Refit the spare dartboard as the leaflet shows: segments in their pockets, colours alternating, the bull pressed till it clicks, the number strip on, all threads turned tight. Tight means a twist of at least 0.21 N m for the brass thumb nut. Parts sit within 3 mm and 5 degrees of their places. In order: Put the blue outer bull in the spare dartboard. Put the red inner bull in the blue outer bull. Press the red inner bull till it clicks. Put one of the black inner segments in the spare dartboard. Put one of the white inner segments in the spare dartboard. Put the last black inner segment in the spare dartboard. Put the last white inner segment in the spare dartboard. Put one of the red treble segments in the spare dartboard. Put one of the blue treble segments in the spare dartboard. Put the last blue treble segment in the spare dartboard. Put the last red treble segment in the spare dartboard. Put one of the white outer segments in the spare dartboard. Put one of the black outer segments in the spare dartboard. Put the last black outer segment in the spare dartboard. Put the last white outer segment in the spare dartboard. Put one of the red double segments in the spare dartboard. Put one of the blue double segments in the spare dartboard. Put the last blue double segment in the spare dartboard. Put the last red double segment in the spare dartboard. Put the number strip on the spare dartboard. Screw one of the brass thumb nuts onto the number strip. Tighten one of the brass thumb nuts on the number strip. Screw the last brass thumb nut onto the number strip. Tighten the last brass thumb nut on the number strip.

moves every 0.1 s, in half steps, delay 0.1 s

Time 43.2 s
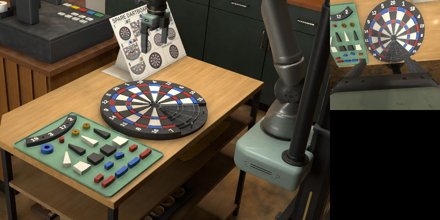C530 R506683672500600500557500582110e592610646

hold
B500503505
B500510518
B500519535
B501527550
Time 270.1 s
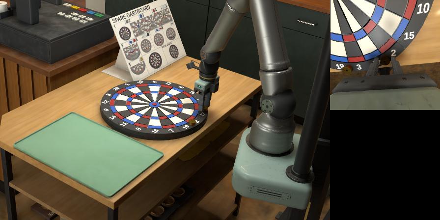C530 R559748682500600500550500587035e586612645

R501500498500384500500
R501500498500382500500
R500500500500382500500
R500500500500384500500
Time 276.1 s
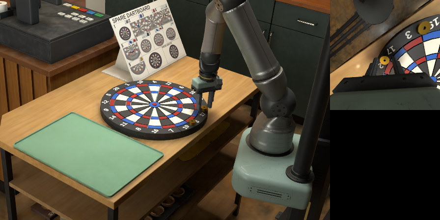C530 R559748682500600500410500456039e561618626

R498458499500484500500
R500442500500470500500
R502426501498464499500
R500418500498464499500
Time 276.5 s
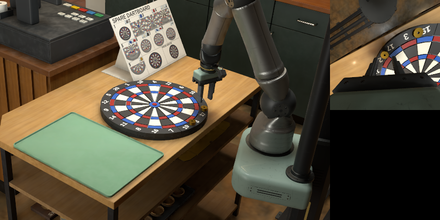C530 R559737682500600500419500442039e568614622

R500422500500464500500
R500432500500464500500
R500450500500464500500
R500470500500466500500
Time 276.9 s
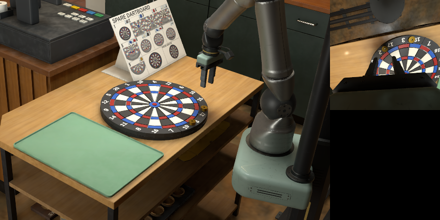C530 R559721682500600500437500422039e586607617

R500486500500478500500
hold
hold
hold
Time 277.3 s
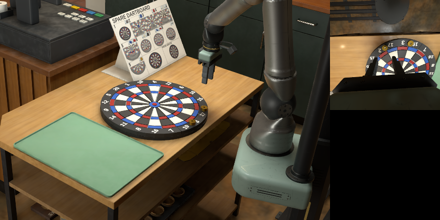C530 R559718682500600500448500414039e592605618

hold
hold
hold
hold
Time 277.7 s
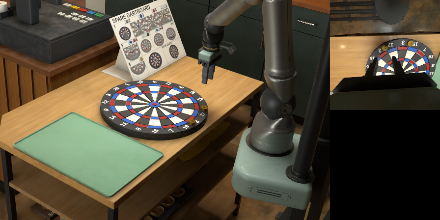C530 R559718682500600500448500415039e592605618

hold
hold
hold
hold
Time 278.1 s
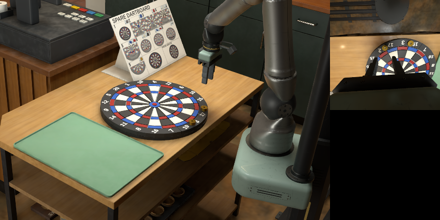C530 R559718682500600500448500415039e592605618

done
